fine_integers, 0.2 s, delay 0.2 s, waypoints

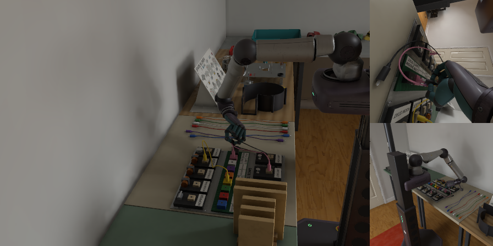R 465 24 78, 20 68 -70, -92 39 11, 2, tips 18 34 106, 20 57 108, 6 45 63, -10 43 56, -22 41 51. Base. Camera 279 1360 885, 25 -85 -46, -97 -25 -6
46526,2433,7810,-13148,20784,6747,216,1765,3408,10594,1951,5715,10802,616,4533,6310,-996,4293,5613,-2187,4133,5109,0,0,0

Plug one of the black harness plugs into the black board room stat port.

46796,2573,6043,-12813,20776,6751,0,1855,4020,10323,2041,4885,10409,617,4535,6303,-1026,4142,5743,-2089,4014,5205,-29,11,7
